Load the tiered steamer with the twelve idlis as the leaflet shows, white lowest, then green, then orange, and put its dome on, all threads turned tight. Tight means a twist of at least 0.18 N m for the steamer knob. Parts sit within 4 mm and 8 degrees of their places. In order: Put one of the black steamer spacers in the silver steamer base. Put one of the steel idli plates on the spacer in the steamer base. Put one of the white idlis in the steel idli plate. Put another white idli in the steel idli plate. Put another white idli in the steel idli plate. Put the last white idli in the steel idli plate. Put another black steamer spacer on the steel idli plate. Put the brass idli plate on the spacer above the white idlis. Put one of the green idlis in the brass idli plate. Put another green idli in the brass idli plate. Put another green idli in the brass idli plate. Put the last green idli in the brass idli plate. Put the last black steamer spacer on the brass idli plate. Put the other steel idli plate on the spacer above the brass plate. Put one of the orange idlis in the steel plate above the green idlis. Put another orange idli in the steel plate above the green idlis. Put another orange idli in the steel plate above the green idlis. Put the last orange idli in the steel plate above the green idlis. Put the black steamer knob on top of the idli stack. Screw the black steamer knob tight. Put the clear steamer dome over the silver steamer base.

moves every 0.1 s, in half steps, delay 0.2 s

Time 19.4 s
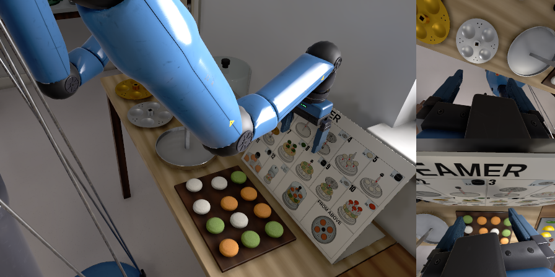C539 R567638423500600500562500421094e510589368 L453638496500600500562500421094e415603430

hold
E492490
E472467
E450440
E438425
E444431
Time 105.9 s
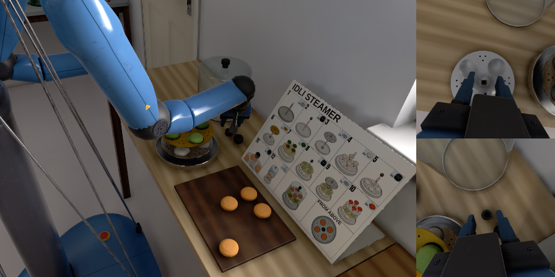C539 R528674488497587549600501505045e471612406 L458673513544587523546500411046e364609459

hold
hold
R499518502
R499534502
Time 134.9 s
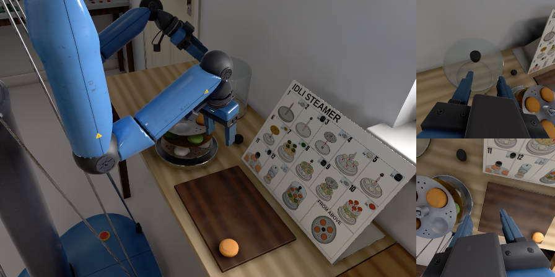C539 R516646431511598515576501436059e447618384 L504628523576565496496500400052e399618481

R515526405502474496500
R513534406502474496500
R507538408504474497500
R504542411503474499500
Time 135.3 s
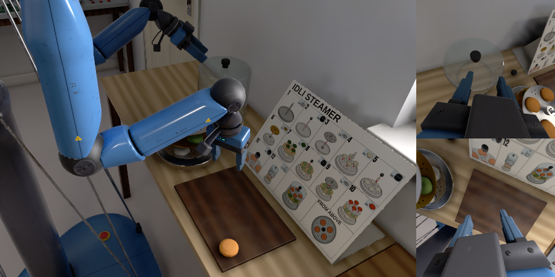C539 R521652408510597520589500454059e439618382 L504628523576565496496500400052e399618481

R501546411501476498500
R499548411501476498500
R497548411503476499500
R497548414503478499500
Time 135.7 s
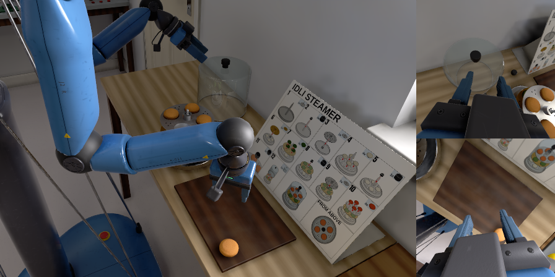C539 R521662388507597525596500472059e439618384 L504628523576565496496500400052e399618481

R498546421501478498500
R498536437501482498500
R500524455500488500500
R500512478
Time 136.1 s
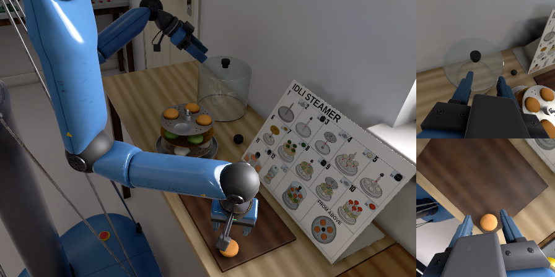C539 R521671372503596528599500488059e444618384 L504628523576565496496500400052e399618481

hold
hold
hold
R500518500
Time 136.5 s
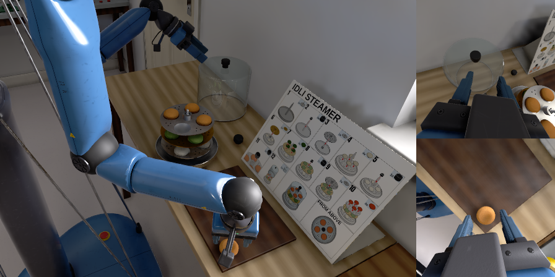C539 R521673369503596528600500490059e446618384 L504628523576565496496500400052e399618481

R499534502498500499500
R496538503
R496532503
R499518502
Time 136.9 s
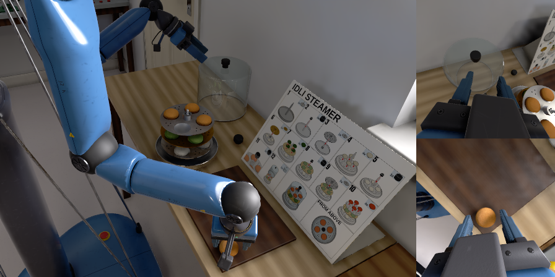C539 R521678369503596527600500490059e445618384 L504628523576565496496500400052e399618481

R500506500
hold
R498500499500500500479
hold
R500498500
hold
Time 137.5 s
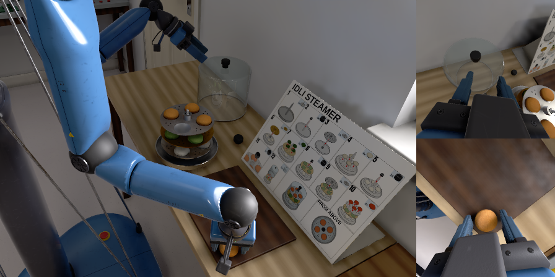C539 R520681369503596527600500490059e445618384 L504628523576565496496500400052e399618481

hold
R500500500
R500496500
R500474504
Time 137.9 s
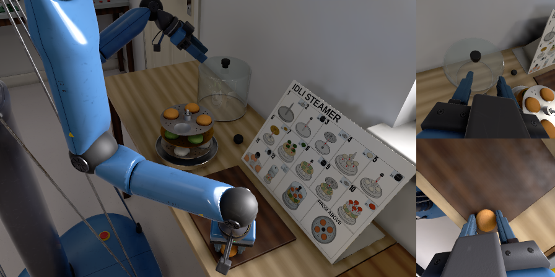C539 R520681370503596527600500490041e445618384 L504628523576565496496500400052e399618481

R498452513
R492442539
R487438567
R486442584
